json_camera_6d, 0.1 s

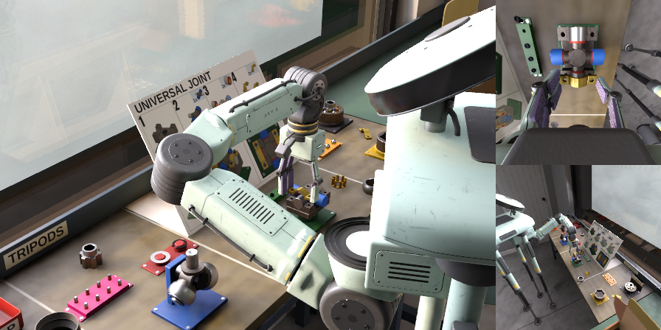R 115 54 1494, 0 87 49, 80 29 -53, 62. Base. Camera 876, 0 -87 -49
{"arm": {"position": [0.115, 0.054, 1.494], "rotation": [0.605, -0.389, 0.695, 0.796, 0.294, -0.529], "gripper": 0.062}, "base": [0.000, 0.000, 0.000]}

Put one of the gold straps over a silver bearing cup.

{"arm": {"position": [0.115, 0.058, 1.496], "rotation": [0.604, -0.389, 0.695, 0.797, 0.294, -0.528], "gripper": 0.058}, "base": [0.000, 0.000, 0.000]}
